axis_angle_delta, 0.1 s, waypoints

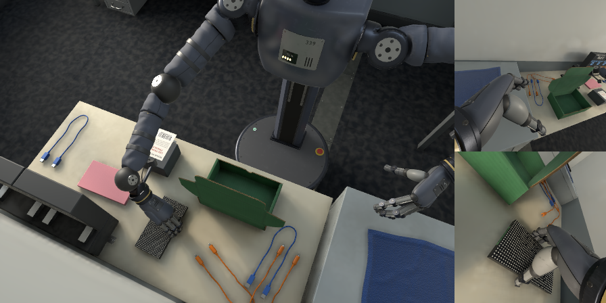R 683 -245 13, 24 -1 -97, 3 100 0, 96, tips 15 -12 123, 21 103 125, 4 101 125, -12 101 122, -28 101 104. L 430 322 301, 0 -74 -67, -100 0 0, 96, tips 15 12 123, 21 -106 124, 4 -106 125, -12 -107 122, -28 -104 102. Base. Camera 837 98 1082, -40 -21 -89, -40 91 -4

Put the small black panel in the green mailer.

right position: 0.1 0.0 0.0; rotation: -0.34 0.92 -0.20 0.4; gripper: 9.0; thumb: 0.0 0.4 0.1; index: 0.0 -0.6 0.1; middle: 0.0 -0.4 0.0; ring: 0.0 -0.3 0.0; little: 0.1 -0.4 0.3
left position: 0.0 0.0 0.1; rotation: -0.01 0.21 -0.98 0.6
base: 0.0 0.0 -0.1
